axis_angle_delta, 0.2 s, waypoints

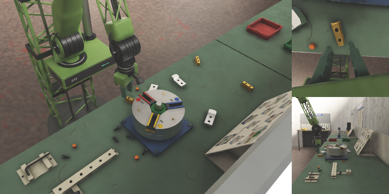R 561 -3 41, 0 0 -100, 32 -95 0, 35. Base. Camera 1188 -485 838, -50 48 -72, 67 74 2

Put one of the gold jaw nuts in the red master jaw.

position: 0.1 -0.1 -1.0; rotation: -0.83 0.56 0.00 0.2; gripper: 2.9
